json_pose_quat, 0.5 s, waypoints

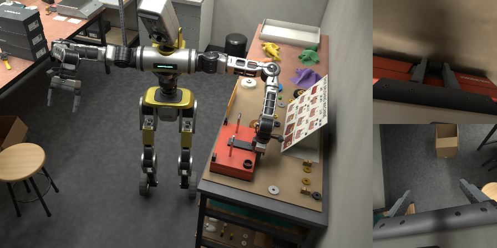R 441 -399 353, 55 -15 -82, -26 -97 0, 110. L 361 489 38, 0 0 -100, 97 -24 0, 37. Base. Camera 1466 158 1232, -74 -2 -67, -6 100 3
{"right": {"position": [0.441, -0.399, 0.353], "rotation": [0.039, 0.946, -0.123, 0.298], "gripper": 0.110}, "left": {"position": [0.361, 0.489, 0.038], "rotation": [0.001, -0.787, -0.618, 0.000], "gripper": 0.037}, "base": [0.000, 0.000, 0.000]}

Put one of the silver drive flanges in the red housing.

{"left": {"position": [0.368, 0.506, 0.077], "rotation": [0.001, -0.792, -0.610, -0.006]}}
